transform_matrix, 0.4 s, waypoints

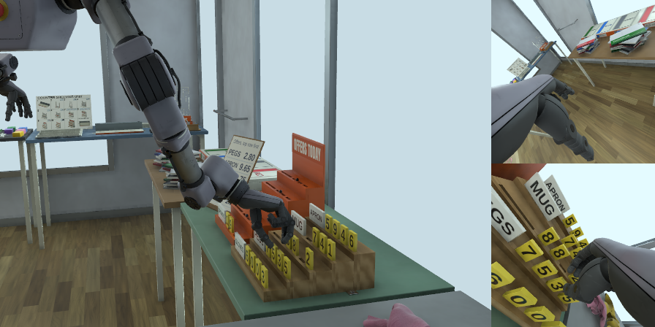R 82 -633 110, -25 -36 -90, 54 -82 18, 21, tips 15 29 124, 22 65 125, 5 64 125, -11 40 66, -27 38 59. L 593 425 346, 0 0 -100, -100 0 0, 96, tips 15 12 123, 26 -105 124, 5 -106 125, -16 -106 122, -40 -102 103. Base. Camera -1168 -868 547, 95 24 -19, 24 -97 -2
right matrix: 0.807 0.537 -0.248 0.082 0.440 -0.825 -0.355 -0.633 -0.395 0.178 -0.901 0.110; gripper: 0.021; thumb: 0.015 0.029 0.124; index: 0.022 0.065 0.125; middle: 0.005 0.064 0.125; ring: -0.011 0.040 0.066; little: -0.027 0.038 0.059
left matrix: 0.000 -1.000 0.000 0.593 -1.000 0.000 -0.001 0.425 0.001 0.000 -1.000 0.346; gripper: 0.096; thumb: 0.015 0.012 0.123; index: 0.026 -0.105 0.124; middle: 0.005 -0.106 0.125; ring: -0.016 -0.106 0.122; little: -0.040 -0.102 0.103
base: 0.000 0.000 0.000

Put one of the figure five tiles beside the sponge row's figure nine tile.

right matrix: 0.805 0.532 -0.262 0.036 0.432 -0.829 -0.355 -0.663 -0.406 0.173 -0.897 0.102; ring: -0.011 0.040 0.065
left matrix: 0.000 -1.000 0.001 0.593 -1.000 0.000 0.000 0.425 0.000 -0.001 -1.000 0.346
